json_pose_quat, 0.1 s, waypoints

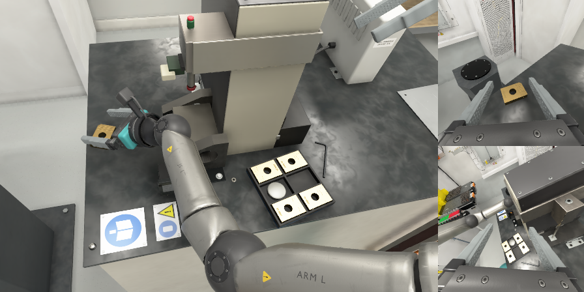R 398 110 370, 3 79 -62, 87 -33 -37, 80. L 529 577 60, 56 69 -47, 78 -63 1, 80. Camera 55 441 623, 54 -18 -82, -22 -97 7
{"right": {"position": [0.398, 0.110, 0.370], "rotation": [0.371, -0.780, -0.447, -0.232], "gripper": 0.080}, "left": {"position": [0.529, 0.577, 0.060], "rotation": [0.220, -0.772, -0.370, -0.467], "gripper": 0.080}}

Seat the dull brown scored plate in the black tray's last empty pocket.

{"right": {"position": [0.398, 0.111, 0.369], "rotation": [0.372, -0.780, -0.447, -0.232]}, "left": {"position": [0.530, 0.575, 0.053], "rotation": [0.220, -0.777, -0.379, -0.452]}}
